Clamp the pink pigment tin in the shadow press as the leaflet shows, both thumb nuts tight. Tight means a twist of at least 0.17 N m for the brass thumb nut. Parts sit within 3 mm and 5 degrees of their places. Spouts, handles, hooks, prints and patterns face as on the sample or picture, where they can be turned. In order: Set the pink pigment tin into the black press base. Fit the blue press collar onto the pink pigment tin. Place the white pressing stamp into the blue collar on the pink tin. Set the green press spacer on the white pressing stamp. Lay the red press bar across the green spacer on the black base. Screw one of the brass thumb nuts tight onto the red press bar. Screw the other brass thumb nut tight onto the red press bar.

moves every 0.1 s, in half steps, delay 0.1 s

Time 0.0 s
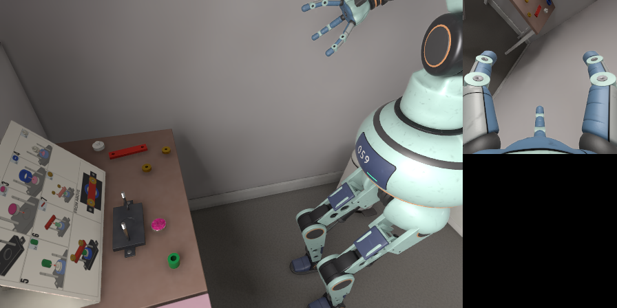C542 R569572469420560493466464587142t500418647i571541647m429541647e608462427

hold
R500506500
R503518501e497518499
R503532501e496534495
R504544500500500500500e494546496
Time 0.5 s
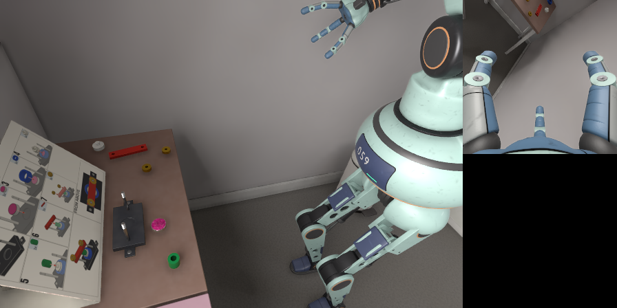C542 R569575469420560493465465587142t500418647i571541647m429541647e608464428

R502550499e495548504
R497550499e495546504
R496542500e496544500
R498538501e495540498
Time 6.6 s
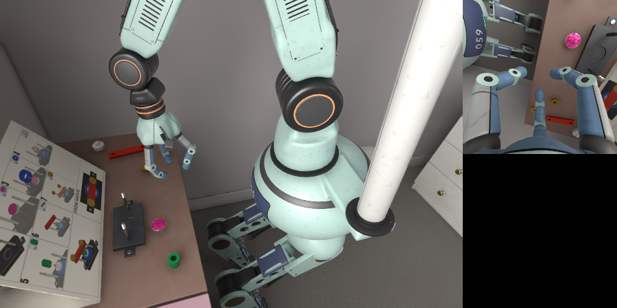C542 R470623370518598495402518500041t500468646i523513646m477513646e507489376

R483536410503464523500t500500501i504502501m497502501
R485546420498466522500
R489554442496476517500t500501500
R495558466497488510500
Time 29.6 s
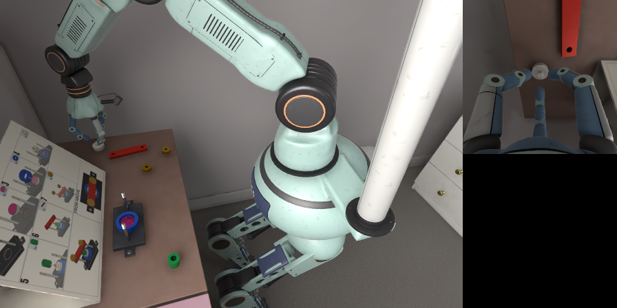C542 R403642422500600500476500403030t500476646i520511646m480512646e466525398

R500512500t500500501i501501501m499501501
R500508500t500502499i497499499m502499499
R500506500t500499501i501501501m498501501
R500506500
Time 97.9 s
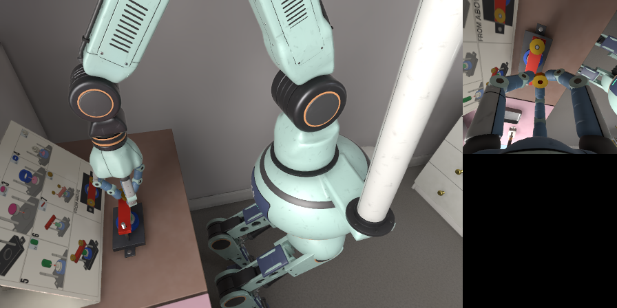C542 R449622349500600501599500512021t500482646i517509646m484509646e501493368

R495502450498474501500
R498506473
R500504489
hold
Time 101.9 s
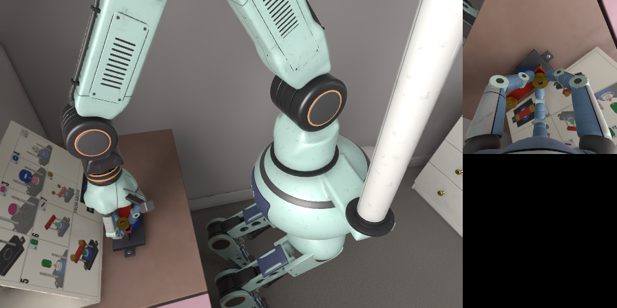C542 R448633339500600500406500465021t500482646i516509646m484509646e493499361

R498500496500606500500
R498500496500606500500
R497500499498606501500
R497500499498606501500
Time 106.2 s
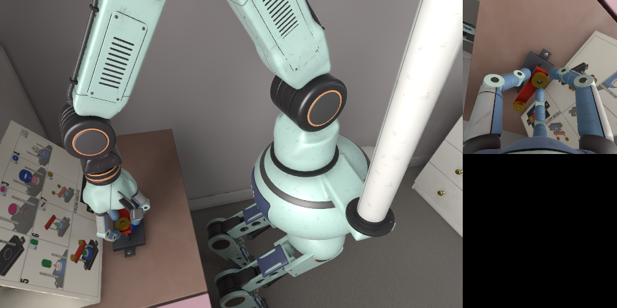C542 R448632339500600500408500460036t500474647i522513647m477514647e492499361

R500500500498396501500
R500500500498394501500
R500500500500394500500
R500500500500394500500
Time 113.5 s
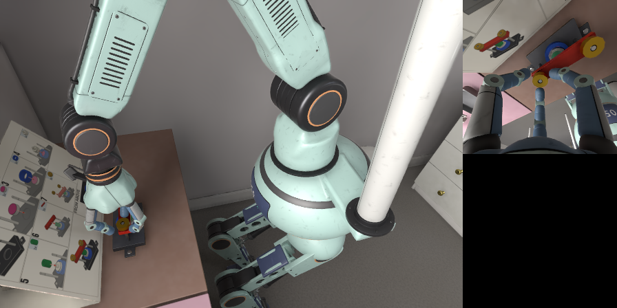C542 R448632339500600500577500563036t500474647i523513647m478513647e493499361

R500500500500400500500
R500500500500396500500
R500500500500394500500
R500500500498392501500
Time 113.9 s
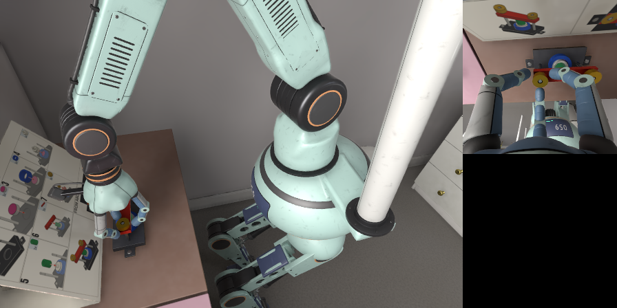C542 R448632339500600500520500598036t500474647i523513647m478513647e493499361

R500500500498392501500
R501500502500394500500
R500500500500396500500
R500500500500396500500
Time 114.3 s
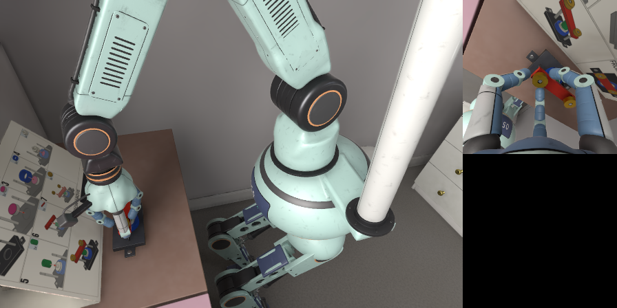C542 R448632339500600500444500583036t500474647i523513647m478513647e493499361

R500500500500394500500
R500500500500394500500
R500500500500394500500
R500500500500394500500
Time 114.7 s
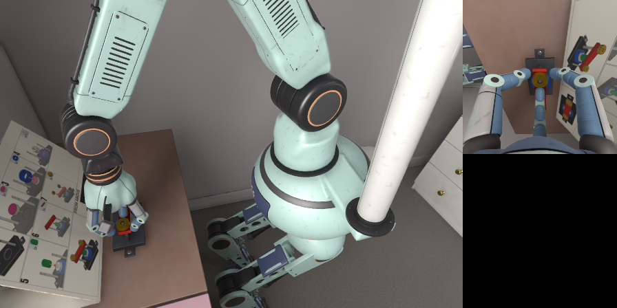C542 R448632339500600500402500518036t500474647i523513647m478513647e493499361

R500500500500394500500
R500500500500396500500
R500500500500394500500
R500500500500394500500
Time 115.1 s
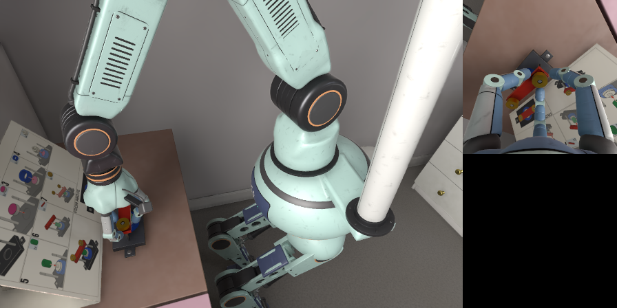C542 R448632339500600500418500443036t500474647i523513647m478513647e493499361

R500500500500394500500
R500500500500394500500
R500500500500394500500
R500500500500394500500
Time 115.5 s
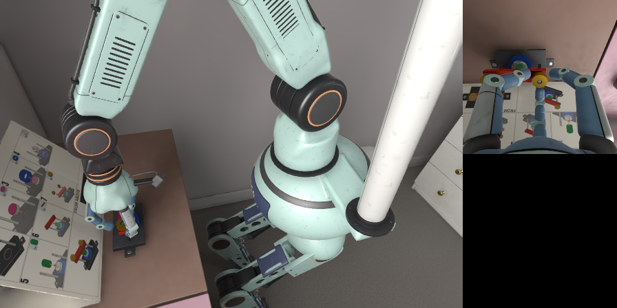C542 R448632339500600500483500401036t500474647i523513647m478513647e493499361

R500500500500394500500
R500500500500394500500
R500500500500394500500
R500500500500394500500
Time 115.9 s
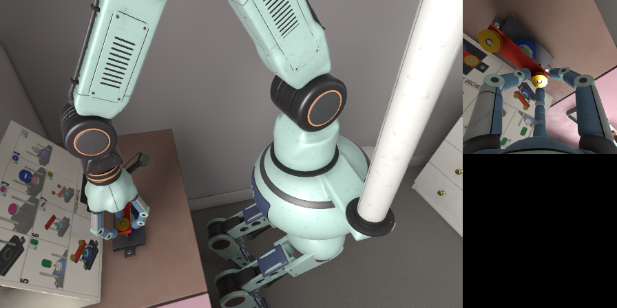C542 R448632339500600500558500419036t500474647i523513647m478513647e493499361

R500500500500394500500
R500500500500394500500
R500500500498394501500
R500500500498402501500
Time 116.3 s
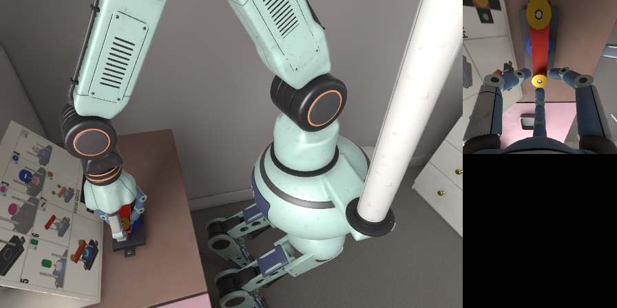C542 R448632339500600500599500484036t500474647i523513647m478513647e493499361

R500500500500440500500
R500500500500476500500
hold
hold
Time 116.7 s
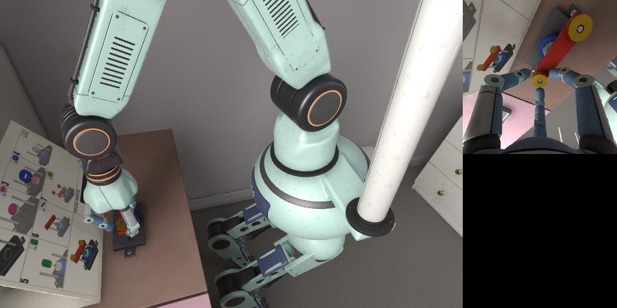C542 R448632339500600500595500532036t500474647i523513647m478513647e493499361

Rt500506500i495497500m504497500
hold
Rt500506500i495497500m505497500
Rt500506500i495497500m505498500
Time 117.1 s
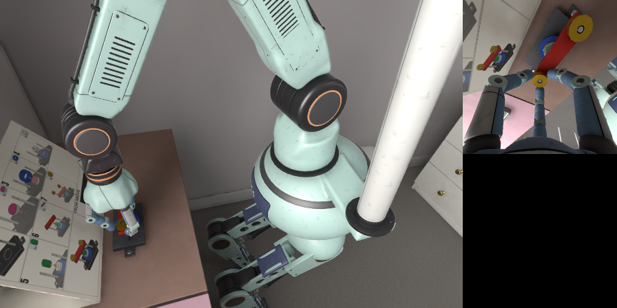C542 R448632339500600500595500532027t500479647i519511647m481511647e493499361

Rt500506500i495497500m505498500
Rt500502499i498499499m502499499
Rt500506497i492495496m507495496
Rt500511494i487492492m513492492
R500500500500508500500t500514493i483490490m517490490
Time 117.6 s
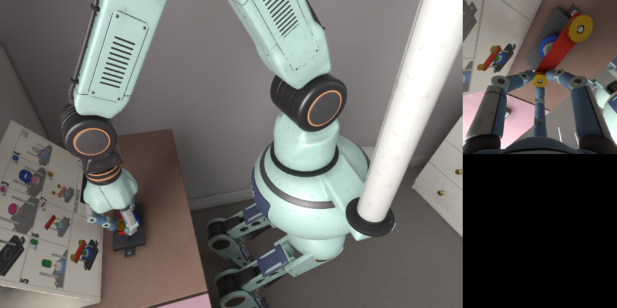C542 R448632339500600500595500531022t500481647i516510647m483510647e493499361

R500500500500544500500m516491491
R500500500500584500500
R500500500502602499500
R500498500502606499500
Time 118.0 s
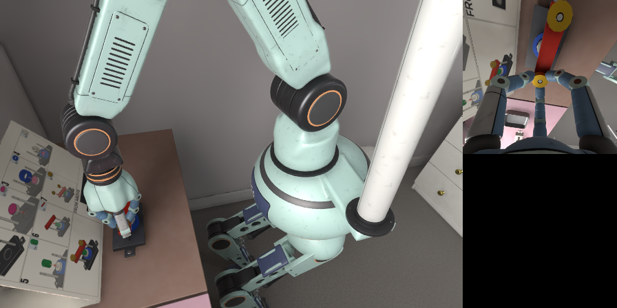C542 R448633339500600500600500490021t500482647i516510646m484510646e493499361

R500498500500606500500
R500500500500608500500
R500500500500608500500
R500500500500608500500
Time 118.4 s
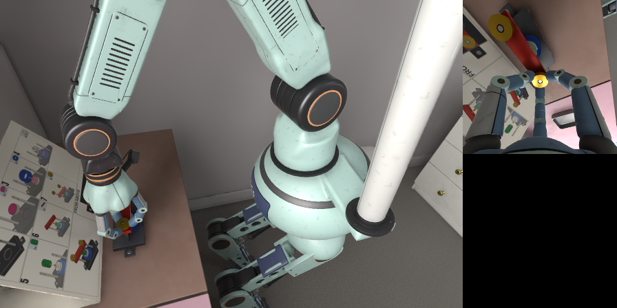C542 R448633339500600500562500422021t500482647i516510646m484510646e492499361

R500498500500604500500
R500498500500606500500
R500500500500606500500
R502500499500608500500
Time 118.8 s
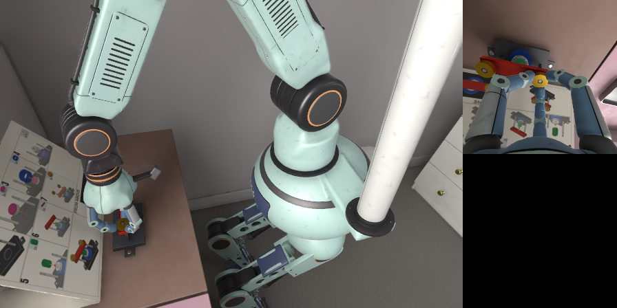C542 R448633339500600500488500401021t500482647i516510646m484510646e493499361

R500498500500606500500m515490492
R500498500499606498500
R500500500500606500500
R500500500500606500500
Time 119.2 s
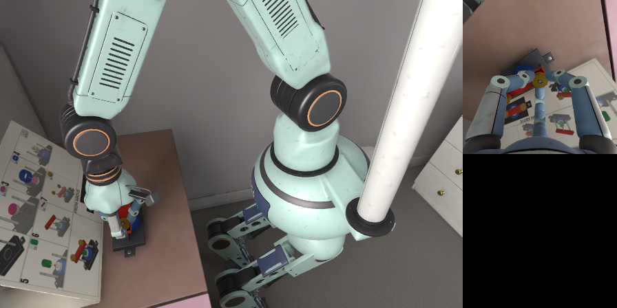C542 R448633339500600500421500439021t500482647i516510646m484509646e492499361

R499498498500606500500
R499500498500606500500
R500500500500606500500
R500498500500606500500
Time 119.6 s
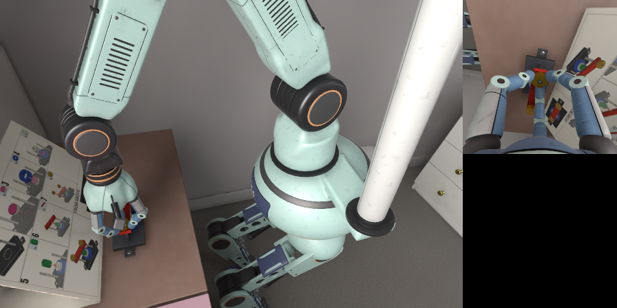C542 R448633339500600500401500514021t500482647i515510646m484509646e492499361

R500498500500606500500
R500500500500606500500
R499500498500608500500
R499498498500606500500i485490492
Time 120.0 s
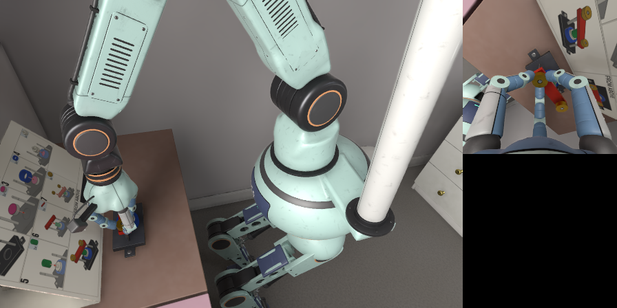C542 R448633339500600500440500580021t500482647i516510646m484509646e492499361

R500498500500606500500
R500500500501606502500
R500500500500606500500
R500498500500606500500
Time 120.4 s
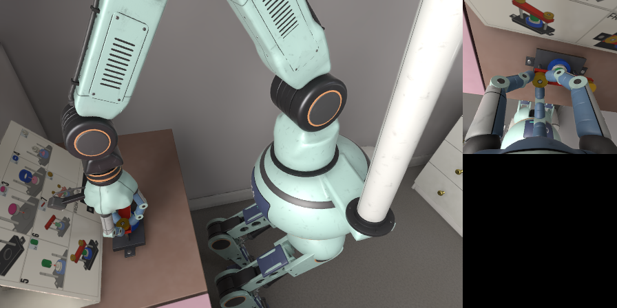C542 R448633339500600500515500599021t500482646i516510646m484509646e492499361

R500500500502606499500
R500500500502600499500
R500498500500562500500
R500498500500524500500
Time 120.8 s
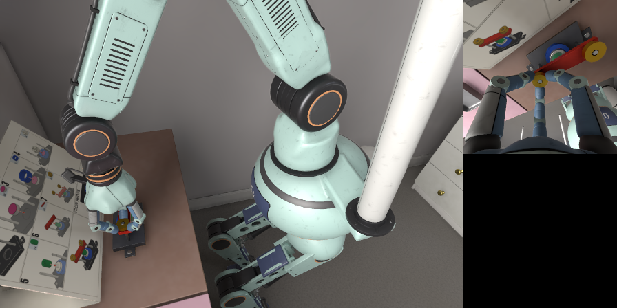C542 R448633339500600500579500561021t500482646i516510646m484509646e492499361

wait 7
Rt500507497i492495496m508495496
Rt500501500i499500500m501500500
Rt500498500i502501500m498501500
R500498500t500496500i503502500m496502500
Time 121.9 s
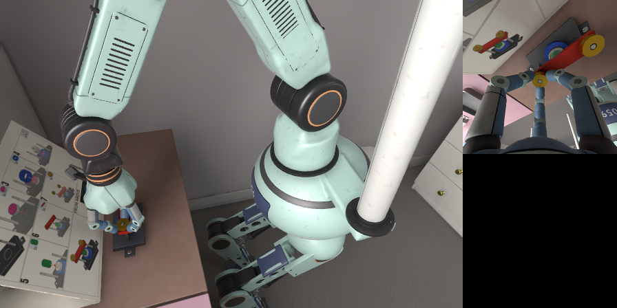C542 R448633339500600500580500560024t500480647i517510647m483510647e492499361

Rt500493499i506503499m494503499
Rm495503500
Rm497502500
Rt500499500i501500500
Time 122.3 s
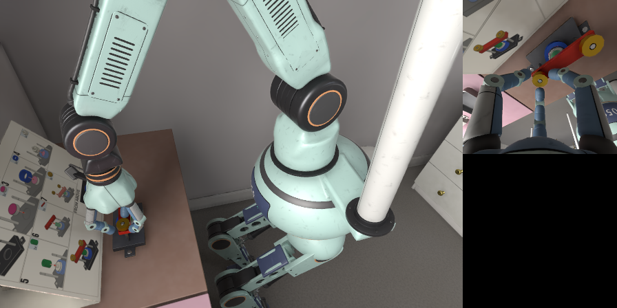C542 R448632339500600500580500560035t500474646i522513646m478513646e493499361

R500500500500476500500
R500500500500436500500
R500500500498406501500
R500500500498396501500
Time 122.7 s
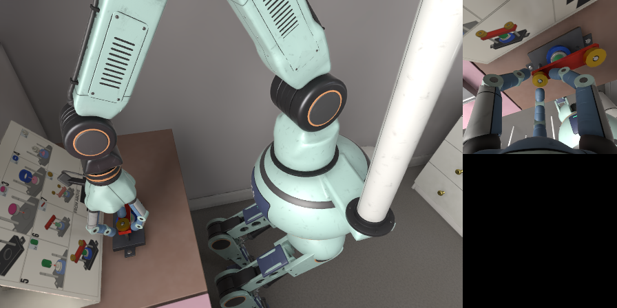C542 R448632339500600500558500582036t500474646i523513646m477513646e493499361

R501500502500396500500
R500500500500396500500
R500500500500396500500
R500500500500394500500
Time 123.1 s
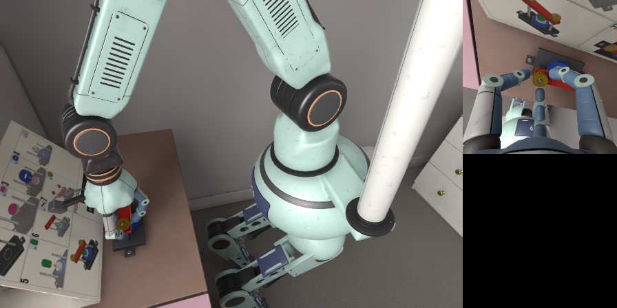C542 R448632339500600500484500599036t500474646i523513646m477513646e493499361

R500500500500394500500
R500500500500394500500
R500500500500396500500
R500500500498396501500
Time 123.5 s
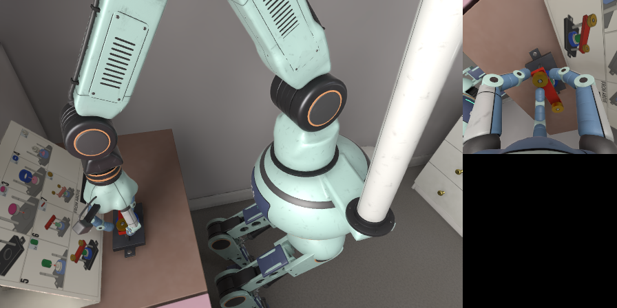C542 R448632339500600500419500558036t500474646i523513646m477513646e493499361

R500500500498396501500
R500500500500396500500
R500500500500396500500
R500500500500394500500
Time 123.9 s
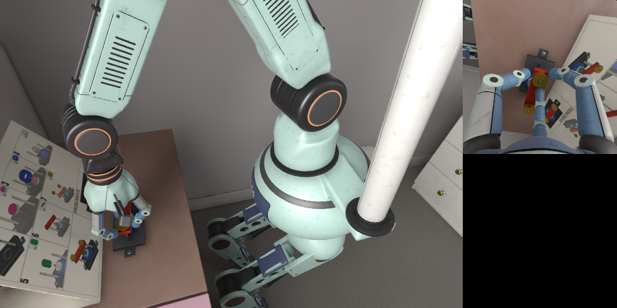C542 R448632339500600500401500485036t500474646i523513646m477513646e493499361

R500500500500394500500
R500500500500396500500
R500500500500420500500
R500500500500462500500
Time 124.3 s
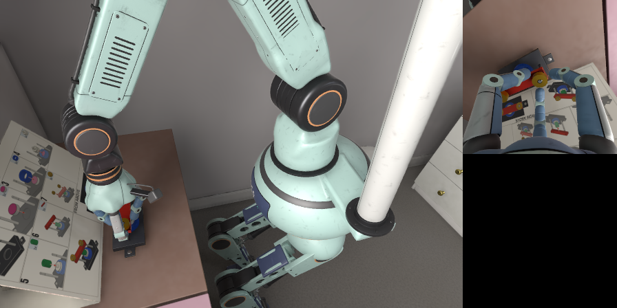C542 R448632339500600500439500421036t500474646i523513646m477513646e493499361

R500500500500490500500
hold
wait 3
R500502500
hold
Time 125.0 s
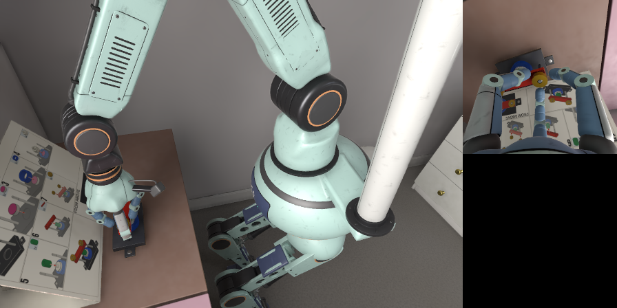C542 R448632339500600500447500415036t500474646i523513646m477513646e493499361

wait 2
Rt500504500i496498500m504498500
hold
Rt500504500m504498500
Rt500504500i496498500m504498500
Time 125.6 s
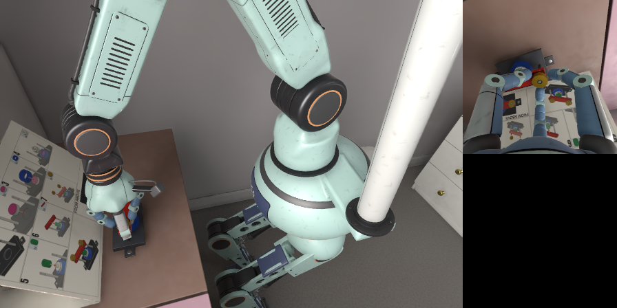C542 R448633339500600500447500415031t500477646i520512646m480512646e493499361

Rt500504500m504498500
Rt500504500i496498500m504497500
Rt500499500i499499500m499500500
Rt500504498i494496497m506496497
Rt500510495i488493493m513492493
Rt500512495i485492492m516491492
R500500500500506500500t500509496i489494494m512493494
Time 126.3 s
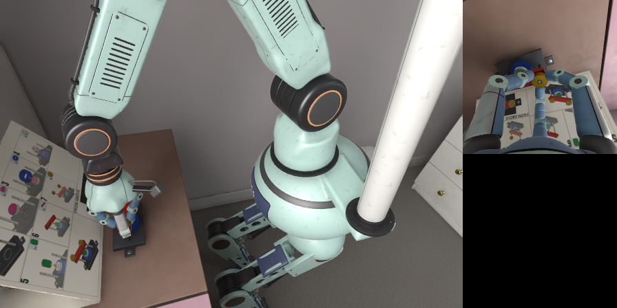C542 R448633339500600500447500415022t500481646i516509646m483510646e492499361

R500500500500520500500
R500498500500528500500i489495495
R500498500500530500500
R500500500500532500500
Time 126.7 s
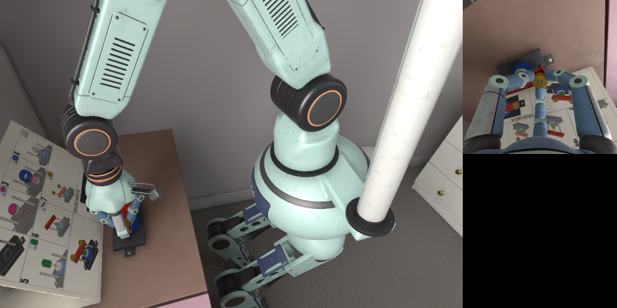C542 R448633339500600500437500422021t500482646i516508646m484510646e492499361

R500500500500532500500
R500498500500530500500
R500498500500530500500
R500500500500530500500i487496494m511491493
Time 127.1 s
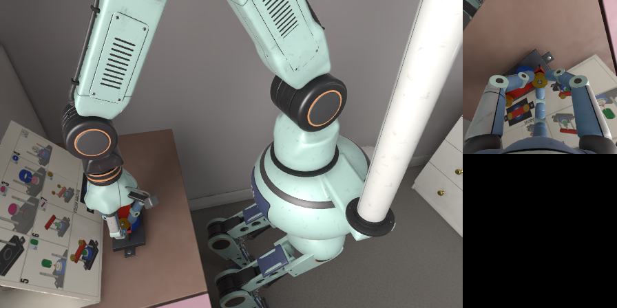C542 R448633339500600500421500439021t500482646i517508646m484510646e493499361

R500500500500532500500t500510496i485495493m513489493
R500498500500532500500t500512495i483495492m514488492
R500498500500530500500i482494491m515488491
R500500500500524500500
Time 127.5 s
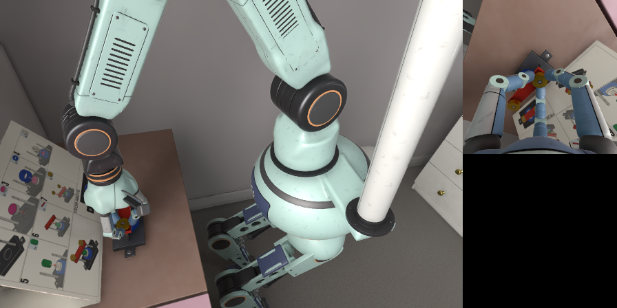C542 R448633339500600500409500459021t500482646i517508646m485510646e493499361

Rt500512494i482495491
hold
hold
R500498500500528500500
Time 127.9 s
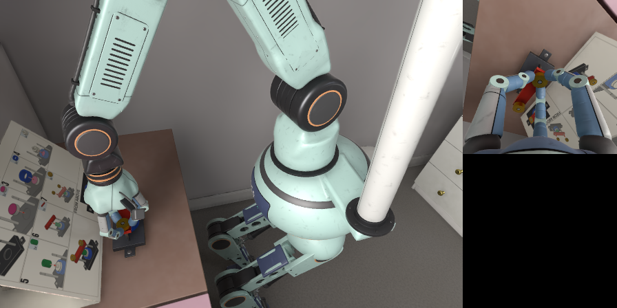C542 R448633339500600500405500469020t500482646i517508646m485510646e492499361

R500498500500556500500
R500500500500568500500i481496491m514487491
R500500500500568500500
R500498500500566500500
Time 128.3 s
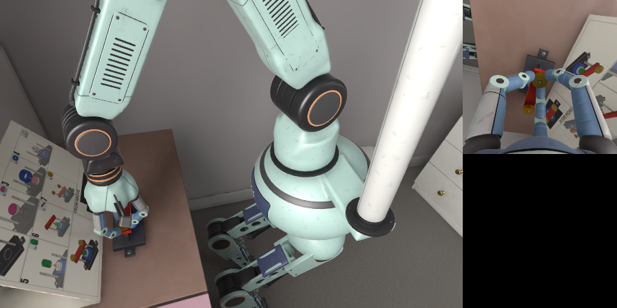C542 R448633339500600500400500501020t500482646i517508646m485511646e493499361

R500498500500566500500
R500500500500568500500
R500498500500564500500i480497491m514486490
R500498500499540498500
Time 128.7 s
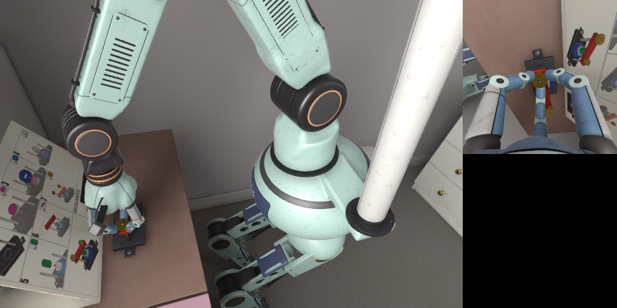C542 R448633339500600500413500549020t500482646i517508646m485511646e492499361

hold
hold
hold
Ri479498491m513484491
hold
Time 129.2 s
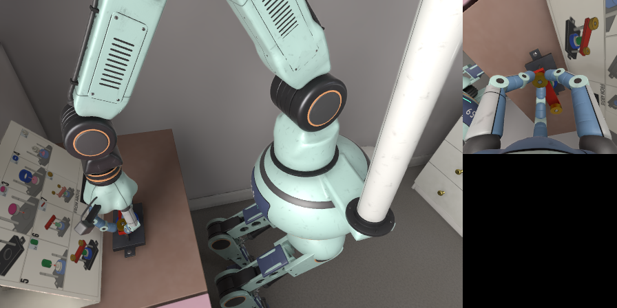C542 R448633339500600500422500563021t500482646i517508646m485511646e492499361

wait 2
R501498502500518500500i478498490m513483490
R501498502500534500500m514483489
R502498499500538500500i478498489
R502498499500538500500
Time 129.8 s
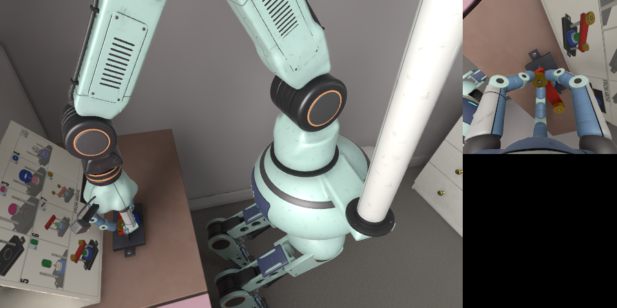C542 R448633339500600500430500571021t500482646i517508646m485511646e492499361

R500498500500538500500m513483489
R500498500502540499500
R502498499502540499500
R502498499500538500500t501512494i477498489m511482490
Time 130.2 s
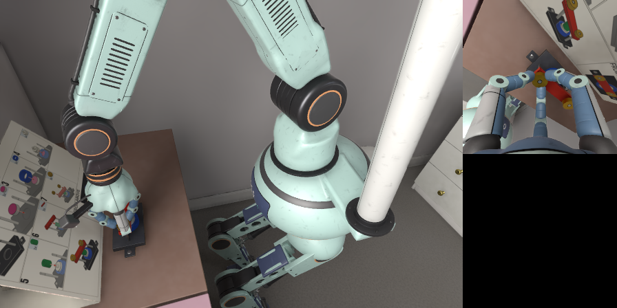C542 R448633339500600500452500588020t500482646i517509646m486511646e492499361

R500498500500538500500
R500498500500536500500
R500498500500524500500t501512494i477499489m510480490
hold
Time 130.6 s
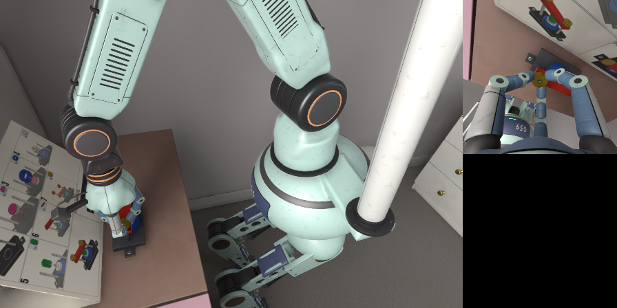C542 R448633339500600500477500597020t500482646i517508646m486512646e492499361

hold
Rt501509496i484496493m510487493
R502496499t500503499i494500498m503495498
Rt500499500i501501500m499500500
Rt500497500i501503500m497501500
